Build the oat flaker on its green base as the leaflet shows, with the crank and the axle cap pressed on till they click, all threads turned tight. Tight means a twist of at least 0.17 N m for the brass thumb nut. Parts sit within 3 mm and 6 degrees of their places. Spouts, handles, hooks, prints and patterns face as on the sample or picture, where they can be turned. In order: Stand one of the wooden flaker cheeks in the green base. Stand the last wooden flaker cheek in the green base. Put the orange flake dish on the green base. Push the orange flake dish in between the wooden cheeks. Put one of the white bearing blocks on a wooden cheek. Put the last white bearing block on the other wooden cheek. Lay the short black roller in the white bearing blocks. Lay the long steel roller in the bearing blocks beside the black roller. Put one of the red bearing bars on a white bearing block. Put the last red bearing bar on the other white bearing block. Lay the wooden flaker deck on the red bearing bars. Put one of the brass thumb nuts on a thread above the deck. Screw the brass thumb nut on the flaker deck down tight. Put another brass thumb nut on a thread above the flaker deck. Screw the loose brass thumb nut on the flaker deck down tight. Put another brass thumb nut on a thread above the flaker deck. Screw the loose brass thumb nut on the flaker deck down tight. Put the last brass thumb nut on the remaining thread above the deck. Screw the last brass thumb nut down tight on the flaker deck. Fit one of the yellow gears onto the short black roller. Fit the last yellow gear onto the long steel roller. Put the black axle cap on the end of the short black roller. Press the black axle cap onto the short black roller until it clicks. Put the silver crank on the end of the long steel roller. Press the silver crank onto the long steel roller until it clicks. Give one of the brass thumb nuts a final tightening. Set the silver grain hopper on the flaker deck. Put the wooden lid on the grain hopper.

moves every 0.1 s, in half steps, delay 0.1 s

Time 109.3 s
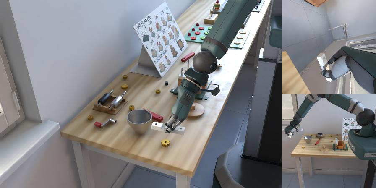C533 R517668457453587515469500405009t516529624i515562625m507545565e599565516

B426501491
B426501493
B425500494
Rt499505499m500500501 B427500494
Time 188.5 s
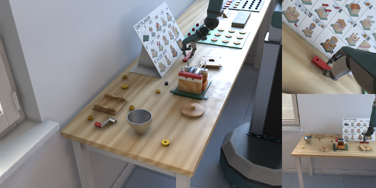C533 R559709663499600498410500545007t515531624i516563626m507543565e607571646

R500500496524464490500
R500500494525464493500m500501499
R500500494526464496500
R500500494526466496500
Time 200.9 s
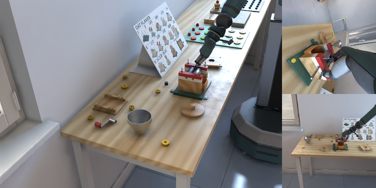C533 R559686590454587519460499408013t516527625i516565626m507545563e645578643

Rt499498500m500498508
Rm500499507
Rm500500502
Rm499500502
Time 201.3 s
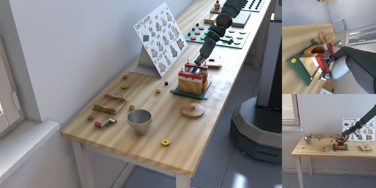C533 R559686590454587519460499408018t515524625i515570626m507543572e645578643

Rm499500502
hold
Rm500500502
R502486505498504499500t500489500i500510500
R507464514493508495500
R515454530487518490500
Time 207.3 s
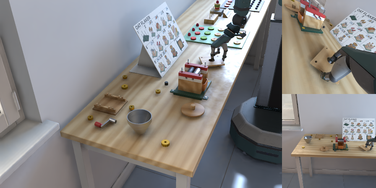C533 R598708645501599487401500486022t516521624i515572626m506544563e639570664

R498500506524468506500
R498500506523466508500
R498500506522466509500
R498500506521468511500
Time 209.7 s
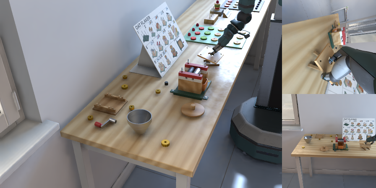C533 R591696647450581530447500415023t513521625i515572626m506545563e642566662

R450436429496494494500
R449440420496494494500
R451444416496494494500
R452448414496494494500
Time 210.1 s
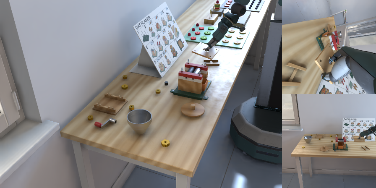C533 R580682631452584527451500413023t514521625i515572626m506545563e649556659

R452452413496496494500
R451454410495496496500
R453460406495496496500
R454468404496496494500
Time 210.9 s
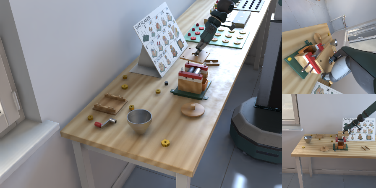C533 R560671593459589520456500410023t514521625i515572626m506545563e649565648

R494528478
hold
R503502497
hold
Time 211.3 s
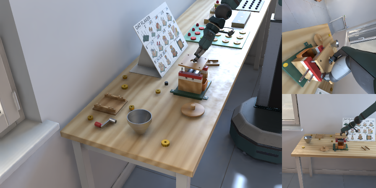C533 R559675588459589519457499410023t514521625i515572626m506545563e647572644

hold
R503488482500498500500
R508478460498496499500
R515476435498494499500
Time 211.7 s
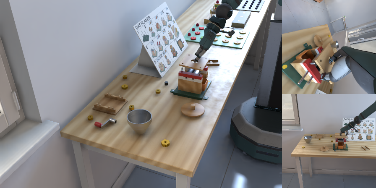C533 R559674585459589518458499409023t514521625i515572626m506545563e648572644

R520480417499492497500
R524486406497490497500
R525492404497490497500t503514497
R526498407497490497500
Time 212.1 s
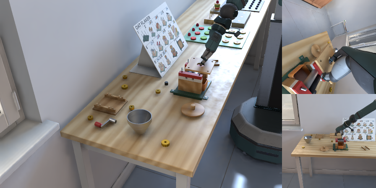C533 R564670568460590514463499407023t514521625i515572626m506545563e650576638

R526500413496492498500
R521502435498494499500
R514500456498496499500
R508500477
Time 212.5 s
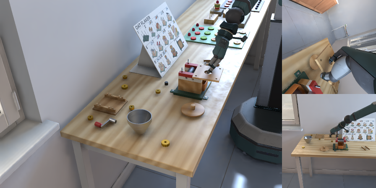C533 R568671552461591511469498405023t516521624i515572626m506545563e653586631

hold
R503500499
hold
Rt500514497 B499500499
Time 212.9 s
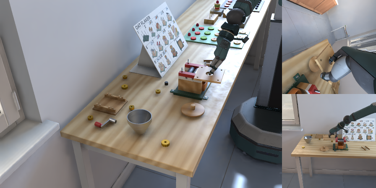C533 R569671550461591511469498405023t516521624i515572626m506545563e653588630

B490500491
B475500478
R500496506 B461501465
R501492509 B456502459
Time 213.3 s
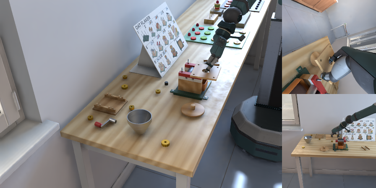C533 R565671562461591513465498406023t515521624i515572626m506545563e653588636

B461501464
B475501478
R501504492
hold
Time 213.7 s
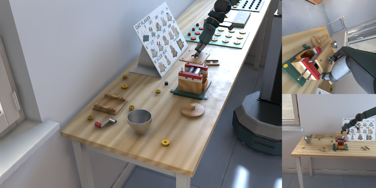C533 R559670591462591515457497410023t515521624i515572626m506545563e654588657

hold
hold
R501496503
hold
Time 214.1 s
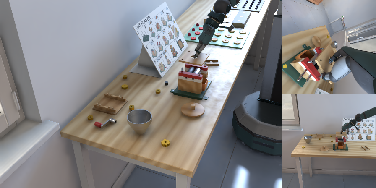C533 R559670589462591516457498410023t515521624i515572626m506545563e654588657

hold
hold
hold
R500514500502498501500
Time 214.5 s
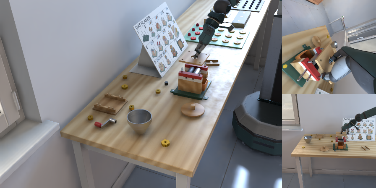C533 R559671589462591516457498410023t515521624i515572626m506545563e654588657

R498530499
R498536499501496503500
R498532499501496503500
R500526500
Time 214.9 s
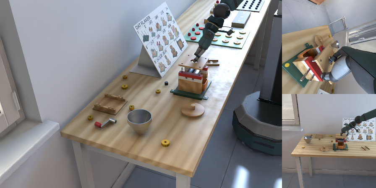C533 R559677589461591516459498409023t515521624i515572626m506545563e653592657

R502520501
R500516500
R500516500
R500516500
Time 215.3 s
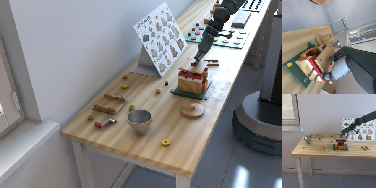C533 R559681589461591516459499409023t515521624i515572626m506545563e653596657

R500514500
R502508501
R503504503
R499500502500500500500
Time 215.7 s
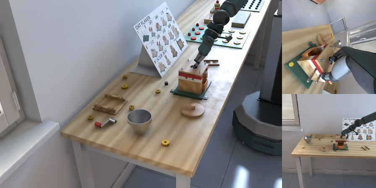C533 R559684589461590516459499409023t515521624i515572626m506545563e653598656

R496500498
R499500497
R504498495
R503500499
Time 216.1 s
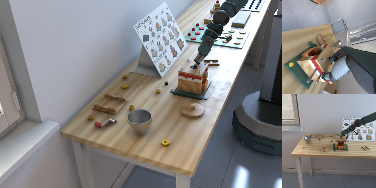C533 R559684589461591516459499409023t515521624i515572626m506545563e653599656

R499502502
hold
hold
hold
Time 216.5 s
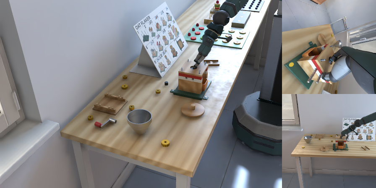C533 R559684589461591516459499409023t515521624i515572626m506545563e653599656

R500502500499500502500
R500504500
R502504501
hold
hold
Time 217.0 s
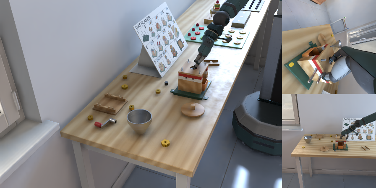C533 R559685589460590516459498409023t515521624i515572626m506545563e653599656

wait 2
Rt501510499i502489498
Rt500503500i501496500
Rt500499500i500501500
Rt500497500i499503500
Rt500495500i500505500
Rt500494500i500507500m500499505
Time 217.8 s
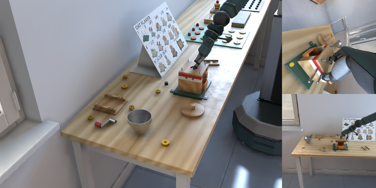C533 R559685589460590516459498409026t514519625i515574626m506545563e653599656

Rt501497500i501504500m500498507
Rm500498507
Rm500500506
Ri500499500m500500505
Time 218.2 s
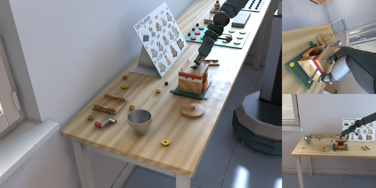C533 R559685589460590516459498409032t515515625i515580626m506543569e653599656

hold
hold
R500484500
R500466500
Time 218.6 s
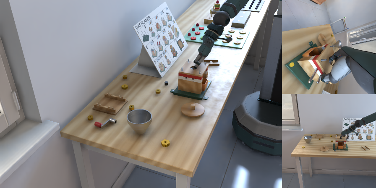C533 R559685589460590516459498409031t515515625i515579626m506543574e653599656

R499462502
R499470502
R500484500
hold
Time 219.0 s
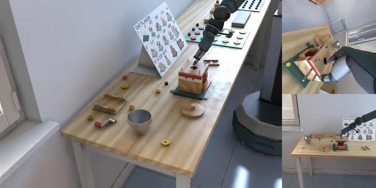C533 R559678589460590516459498409031t515515625i515579626m506543574e653593657

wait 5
R499500502
hold
hold
hold
Rt500499500i500501500m500500501
Rt500494501i501508501m499501512
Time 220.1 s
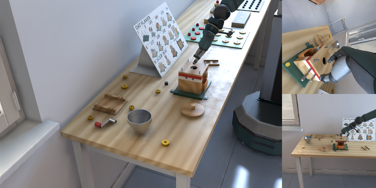C533 R559677589460590516459498409031t515515625i515579626m506543574e653593657

Rt500484501i503517501m498515535
Rt500478499i505522499m498537546
Rt500480497i504517497m499557536
Ri503510497m500543516
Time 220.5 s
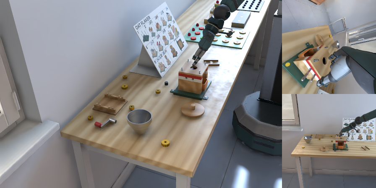C533 R559677589460590516459498409071t515496625i519599626m504566617e653593657

Rm500528503
Rm500512500
Rt500499500
hold
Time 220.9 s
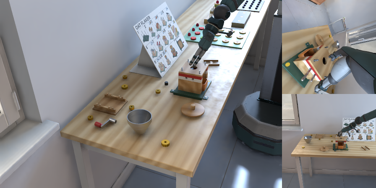C533 R559677589460590516459498409096t515488623i521602625m504605626e653593657

hold
R495488522495510496500t500511502i500497500m500495500
R489476547491520490500t500517502i500491500m500489500
R484472574487530484500t500515501
R484476589486536481500t500510500i501494499m500489500
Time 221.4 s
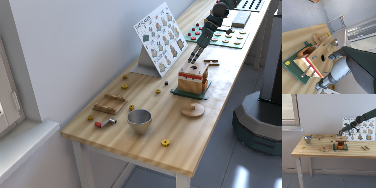C533 R558675594464592516453497412087t515497625i521597627m504601626e652588659

R484484595484540480500t500510500i501493499m500489500
R484494595484542482500t500512500i500490500m500489500
R486504596484542482500t500511500i500490500m500488500
R487510597484542482500t500509500i500489500m500488500
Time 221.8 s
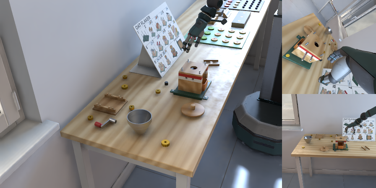C533 R555672613481598512429495430060t515511625i521586626m504586626e650578668

R490518596485540483500t500498500i500497500m500496500
R493524588485538485500t500503499i500497499m500498499
R495526569488530488500i500495499m500496499
R497522549492520492500t500503499i500496499m500497499
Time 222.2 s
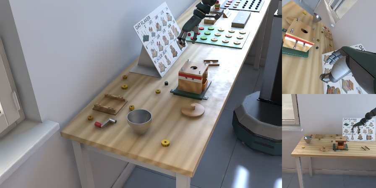C533 R554676632496600503411498455047t515516625i521578626m504578626e647574676

R498512525497510497500t500506499i500494499m500496499
Rt500501500i500500501m500500501
Rt500505500i500498500m500498500
Rt500500501i500500501m500500501
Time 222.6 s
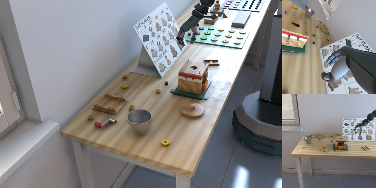C533 R554678639500600500407499464035t515523624i521572625m504573625e646574679

Rt500498501i500501500
Ri500501500 B506500500
Rm500499500 B516500500
B528500496
B538499491
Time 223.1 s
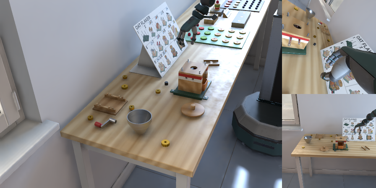C533 R554678634499600500407499462038t515521625i521573625m504573626e645574675

B547499489
B555499490
B560498491
B565498492
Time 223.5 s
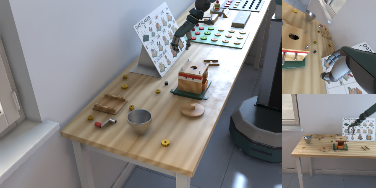C533 R543678618499600500407499463037t515521625i521573625m504573626e635574659

B566498495
B566498496
B564498497
B560498499
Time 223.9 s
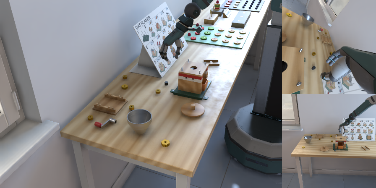C533 R527679596500600500407500464037t515521625i521573625m504573626e620574635

B553498500
B545498501
B536498502
B526499503
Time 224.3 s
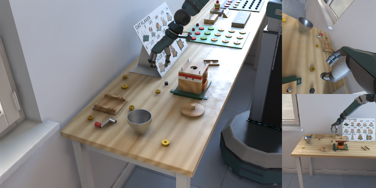C533 R514679578500600500406500465037t515521625i521573625m504573626e608574616

B514499504
hold
hold
hold
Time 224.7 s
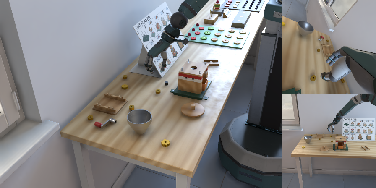C533 R511679570500600500406500465037t515521625i521573625m504573626e604574609

hold
hold
hold
R500522504 B500500500
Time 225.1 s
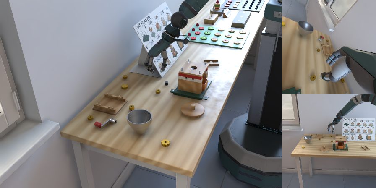C533 R511679571500600500406500465037t515521625i521573625m504573626e604574610

R500546506
R500564506500502500500
R499572508
R500576511500502500500
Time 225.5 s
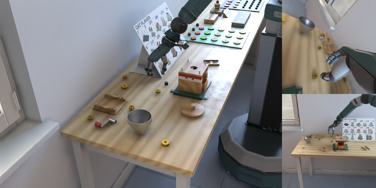C533 R511687572500600500406500465037t515521625i521573625m504573626e602580610

R498574510
R500570506
R500560504
R501544503
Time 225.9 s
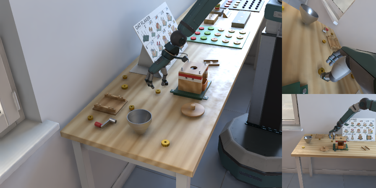C533 R511703574500600500406500466037t515521625i521573625m504573626e599592609

R501530503
R502516501
hold
R500500500
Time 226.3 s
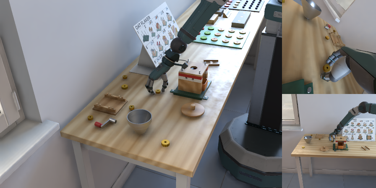C533 R511710574500600500406500466038t515520625i521573625m504573626e599598609

Rt500501500
Rt500506500i500496501m500494500
hold
Rt500506500i500495500m500494500
Rt500506500i500493500m500494500
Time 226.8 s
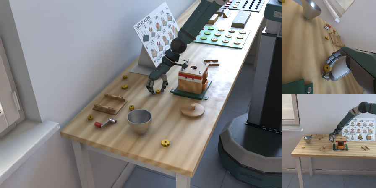C533 R511710574500600500406500466029t515525625i521570626m504568626e599598609

Rt500505500i500493500m500494500
Rt500506500i500494500m500494500
Rt500503499i500495499m500494499
Rt500504499m500499499
Rt501509497i500494498m500498498
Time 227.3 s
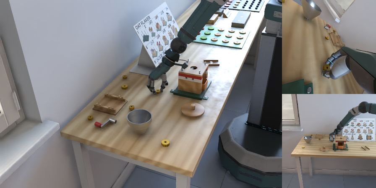C533 R511710574500600500406500466018t515529625i521563626m504561626e599598609

Rt501514496i499491497m500497498
Rt501516496i499490497
Rt501514496m500496499
hold
